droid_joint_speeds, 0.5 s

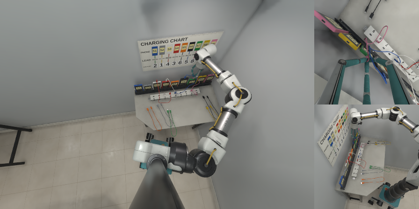R joints 98 29 -102 70 100 -82 -84, 716 -200 180, 2 4 -100, -56 83 2, 0, tips 0 -5 200, 4 4 200, -4 3 201. Torso joints 428. Base. Camera 38 5 1077, 35 7 -93, 20 -98 0

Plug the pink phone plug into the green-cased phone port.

[-0.01, 0.01, 0.00, 0.01, -0.01, 0.01, 0.00, 0.81, 0.000, 0.000, 0.000, -0.002, 0.000, 0.000, 0.000, -0.002, 0.000, 0.000, 0.000, 0.000, 0.000]
